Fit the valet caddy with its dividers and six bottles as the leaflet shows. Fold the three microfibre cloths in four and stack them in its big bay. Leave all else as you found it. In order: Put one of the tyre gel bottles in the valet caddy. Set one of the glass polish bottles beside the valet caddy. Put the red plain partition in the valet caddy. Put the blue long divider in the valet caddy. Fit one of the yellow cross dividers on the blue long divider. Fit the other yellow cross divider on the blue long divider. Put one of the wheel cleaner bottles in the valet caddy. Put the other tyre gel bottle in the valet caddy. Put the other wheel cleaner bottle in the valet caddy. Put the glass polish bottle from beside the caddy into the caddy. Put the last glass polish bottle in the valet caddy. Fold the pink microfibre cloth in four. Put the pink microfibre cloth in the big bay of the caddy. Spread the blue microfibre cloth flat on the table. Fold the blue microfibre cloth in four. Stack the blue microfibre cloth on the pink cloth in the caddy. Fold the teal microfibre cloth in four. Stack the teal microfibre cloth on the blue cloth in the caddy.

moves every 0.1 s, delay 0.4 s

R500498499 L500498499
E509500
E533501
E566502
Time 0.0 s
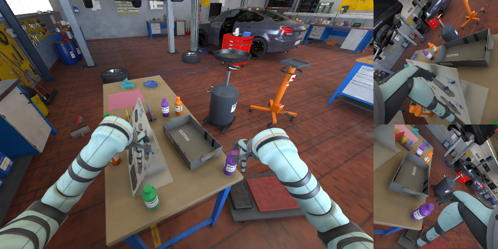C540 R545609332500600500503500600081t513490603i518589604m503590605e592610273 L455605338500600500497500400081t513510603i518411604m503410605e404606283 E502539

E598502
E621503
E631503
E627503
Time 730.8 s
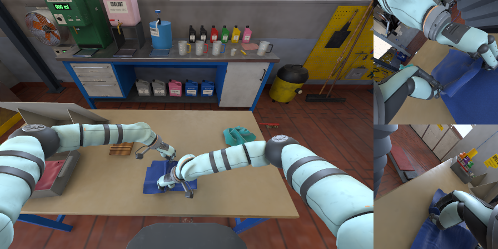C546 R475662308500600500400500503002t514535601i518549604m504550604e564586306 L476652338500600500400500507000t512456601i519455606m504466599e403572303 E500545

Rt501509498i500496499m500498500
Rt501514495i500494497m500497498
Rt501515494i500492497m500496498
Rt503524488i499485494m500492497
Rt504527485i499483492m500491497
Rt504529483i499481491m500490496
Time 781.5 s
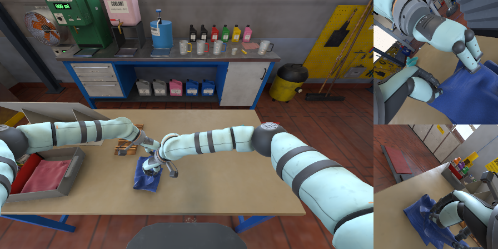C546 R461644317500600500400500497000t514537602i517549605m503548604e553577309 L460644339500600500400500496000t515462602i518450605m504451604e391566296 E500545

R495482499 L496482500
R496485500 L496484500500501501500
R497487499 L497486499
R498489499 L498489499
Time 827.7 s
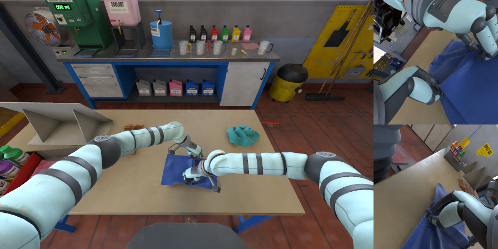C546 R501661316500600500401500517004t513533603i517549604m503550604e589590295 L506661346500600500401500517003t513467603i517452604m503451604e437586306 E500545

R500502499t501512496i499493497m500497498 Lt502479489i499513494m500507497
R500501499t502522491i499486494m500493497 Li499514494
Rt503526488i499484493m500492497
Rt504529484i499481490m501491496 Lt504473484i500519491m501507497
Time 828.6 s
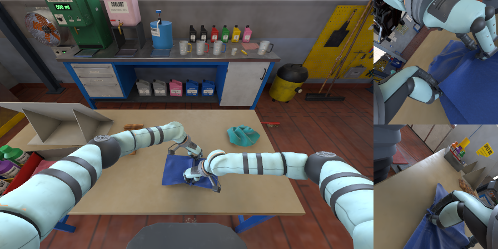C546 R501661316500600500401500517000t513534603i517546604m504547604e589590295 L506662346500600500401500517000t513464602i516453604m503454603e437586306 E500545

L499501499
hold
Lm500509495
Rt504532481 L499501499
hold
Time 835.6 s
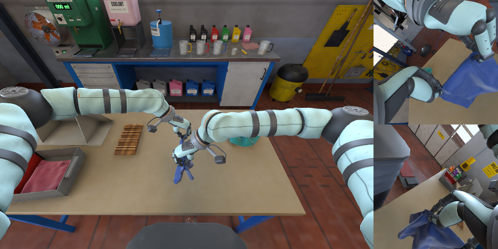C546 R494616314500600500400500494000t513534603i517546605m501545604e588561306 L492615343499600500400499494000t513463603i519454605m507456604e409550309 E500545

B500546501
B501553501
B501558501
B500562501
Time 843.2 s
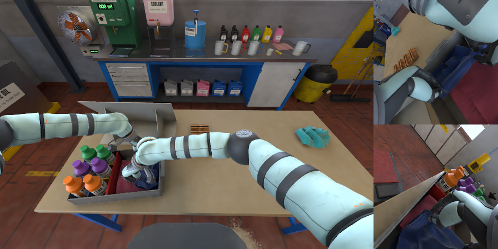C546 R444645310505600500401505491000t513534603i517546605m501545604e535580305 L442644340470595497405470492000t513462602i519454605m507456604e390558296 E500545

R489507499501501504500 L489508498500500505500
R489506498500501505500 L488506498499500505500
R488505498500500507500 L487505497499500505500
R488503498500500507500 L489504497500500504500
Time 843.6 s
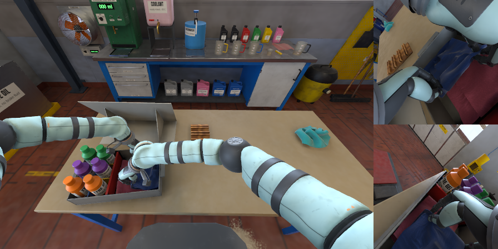C546 R439649309502600500400502490000t513534603i517546605m501545604e530583302 L436649340465593497407464492000t513462602i519454605m507456604e390560296 E500545

R491502498500500506500i498475486 L490502498500500504500
R493502497500500505500 L492501498500500503500
R495501498500500504500e495502496 L495501499500500502500
L498500499
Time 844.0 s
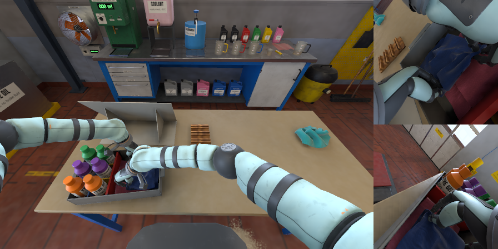C546 R433653309494600499401494491000t513534603i517546605m501545604e526586298 L430653339458591496410458492000t513462602i519454605m507456605e390560297 E500545

hold
hold
hold
hold
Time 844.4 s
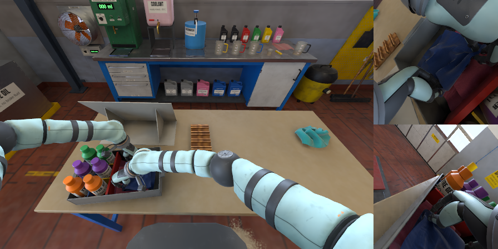C546 R429654309487599499401487491000t514534603i518546605m501545604e524589295 L426654339454589496412454492000t513462602i519454605m507456605e390560296 E500545

hold
L502498499
R502498498
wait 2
L501498499
Rt504531482i498478488m503492496 Lt504473484i497520490m497509495
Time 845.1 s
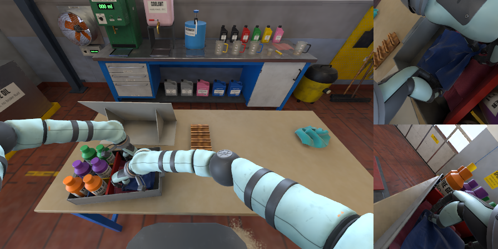C546 R429654309487599499401486491000t514534603i518546605m501545604e524589295 L426654339454589496412454492000t513462602i519454605m507456605e390560296 E500545

Rt501515493i499491495m503499499 Lt501489494i498509495m497502497
Rt499495500i500506499m502508501 Lt500509501i499494500m498491500
R501498499t499487501i500511500m501512501 Lt500517502i499489500m499488500
Rt499484502i500512501m501512501 Lt500519503i499489501m499488501
Rt500489501m500506501 Lt500512502m499493501
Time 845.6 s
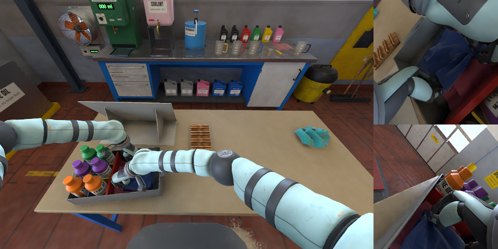C546 R429654309487599499401487491000t514534603i518546605m502546604e524589296 L427654339454589496412454492000t513462602i519453605m505455605e390560296 E500545

Rt500496500i500503500 Lt500504500i500498500m500498500
hold
Ri500499500
hold
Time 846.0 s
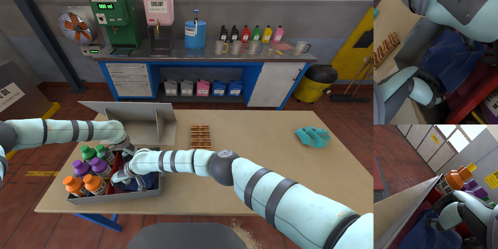C546 R429654309487599499401486491025t513521605i518558605m504558605e524589295 L426654339454589496412454492024t513479605i517442605m503442605e390560296 E500545

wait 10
R502494499 L502494499
R503490499500500499500t500499500i500501500m500501500 L502490499t500501500i500499500m500499500
R503487498 L503487499
R504485498500500499500i500502500 L504485499500499500500t500502500i500498500m500498500
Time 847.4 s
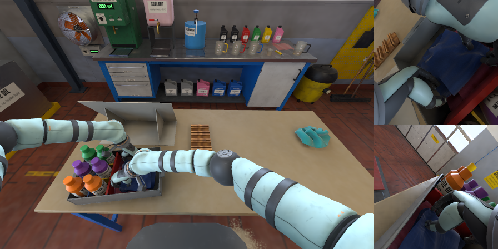C546 R429654309487599499401486491025t513520604i518558605m503558606e524589295 L427654339454589496412454492024t513479604i518442605m504442605e390560296 E500545

R505483499500500498500 L504483499500499499500
R505482499500500498500 L505483499500500498500
R506482500500500498500 L506483499501500497500
R506483499500500497500 L506482499501500496500
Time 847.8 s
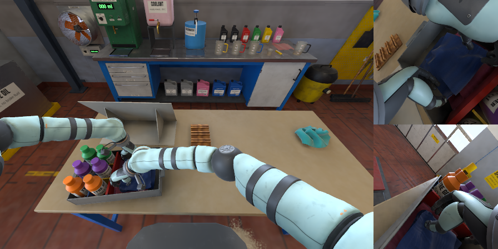C546 R430650309488599499401488491026t513520604i518558605m503559606e525587298 L427650339454589496412454492025t513480604i518442605m504441605e389558296 E500545

R507484499500500497500 L506483499500500496500
R507483499500500497500 L506483499500500495500
R508483500 L507483499500500495500
R508484499500500498500 L508484500500500495500
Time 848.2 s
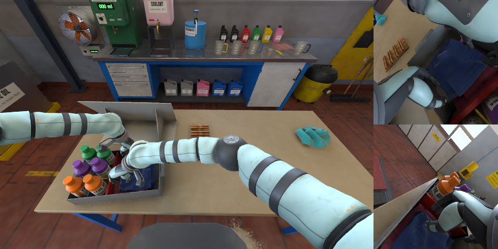C546 R432643309491600499401491491027t513520604i518560605m503559606e527581302 L429644339457590497410457491028t513481604i518440605m503440605e388554295 E500545

R510485499500500498500 L509485500501500495500
R511486499500500498500 L510486500501500495500e499494499
R512486500 L512486500500500495500
R513487500500500499500 L513487500500500495500
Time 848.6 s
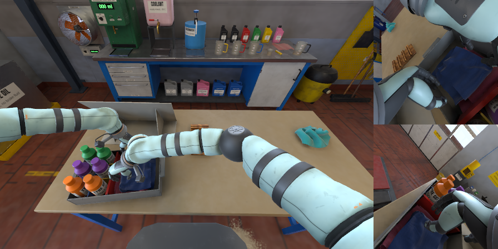C546 R435637309495600499401495491027t513520604i518560605m503559606e530575305 L432637339464593497407464491028t513481604i518440605m503440605e385552293 E500545

R513488500500500499500 L512488500501500494500
R513488500500500499500e509488506 L512488500501500494500
R512489500500500499500 L511489499500500495500
R510490500500500499500 L510490499500500496500
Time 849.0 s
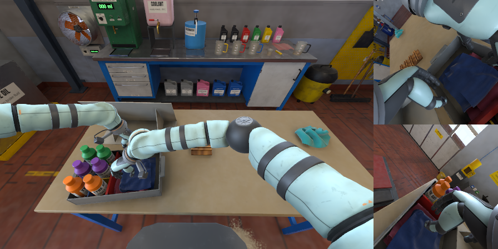C546 R439631310498600500400498491027t513520604i518560605m503559606e534570308 L437631339471596497405471491028t513481604i518440605m503440605e385549292 E500545

R508492499500500499500 L508492499500500497500
R506494499 L506494500500500498500
R504496500 L504496499
hold
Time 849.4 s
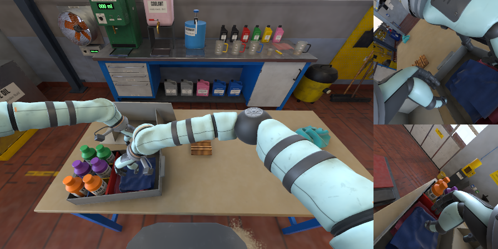C546 R445626310499600500400499491027t513520604i518560605m503559606e539565311 L442626340480598498402480491028t513481604i518440605m503440605e384548292 E500545

L501498499
hold
hold
R510497499500501500500t500499500m500501500 L505496498501498499500
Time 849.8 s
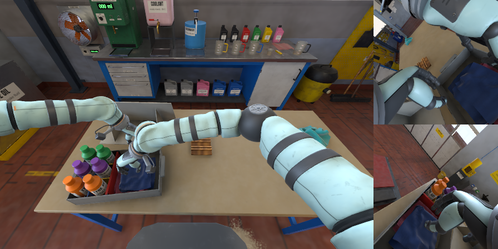C546 R446625310500600500400500491027t513520604i518560605m503559606e540563312 L444625340482598498402482491028t513481604i518440605m503440605e384548292 E500545

R520495501500503500500 L510494498501495497500
R528493503500504500500 L514493498501493496500
R533492503500505500500 L516491498501492496500
R535492503500505500500 L517490498502492496500
R537491504500505499500i500501500 L518491498502492495500
R537491504500506499500 L518491497501491495500
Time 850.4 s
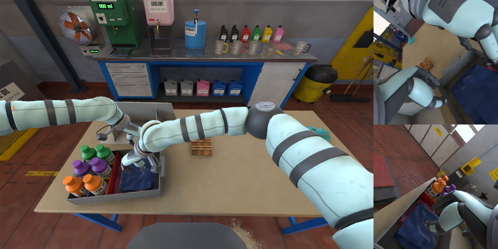C546 R452623311500600500400500494028t513519604i518560605m503560606e545562313 L446624340485599498402485486028t513481604i518440605m503440605e384548292 E500545

R537492504500506500500 L517492496501491496500t500501500i500499500
R537492504499506500500 L516493496501490496500e505491504
R538492504499506499500 L516494496501490497500e506491505
R538494503500507499500 L515495495501490498500
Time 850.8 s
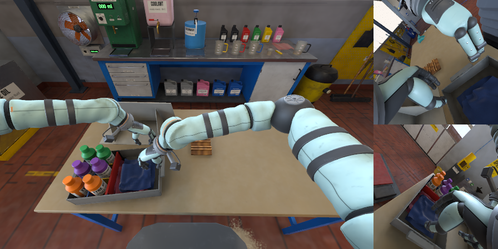C546 R469620313500600501400500504029t513519604i518560605m503560606e563557314 L455620339493600499405493471028t513481604i518440605m503440605e384546292 E500545

R538496503500508500500 L514497494501490498500
R538497503500509500500 L513497494501490498500
R538500502500509499500 L512498493500490499500
R537501502500509499500 L511498493500490499500
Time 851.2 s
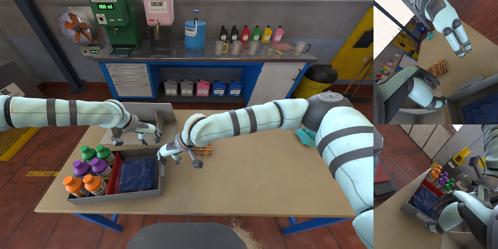C546 R483617315500600500401500512029t513519604i518561605m503560606e575555312 L461618338497600499409497459029t513482604i518439605m503440605e385543293 E500545

R537502502500510500500 L511499493501490499500
R538502502500511500500 L511500493500490499500
R538502502499511499500 L510500493500489500500
R537502502499510499500 L510500493500489500500
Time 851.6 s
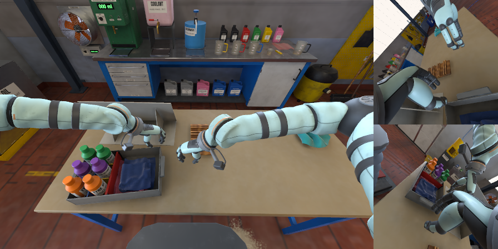C546 R502617317500600500404500527029t513519604i518561605m503560606e595553304 L466617336500600500417500444029t513482604i518439605m503440605e387542295 E500545

R537502502500510500500 L510501493500490499500
R537502502500510500500 L509500493500490500500
R537502502500511499500 L509500493500489500500
R537502502500511499500 L509501493501489500500
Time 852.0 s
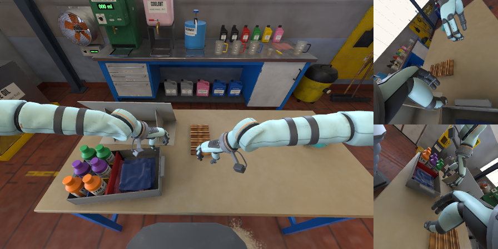C546 R519619319500600500410500543029t513519604i518561605m503560606e608552293 L471618333500600500428500431029t513482604i518439605m503440605e388546296 E500545

R537502501500511500500 L509501492501490500500
R537502499500512500500 L509501493500490500500
R537502498500513499500 L509501493500490500500
R536502496500513499500 L509501492500490500500
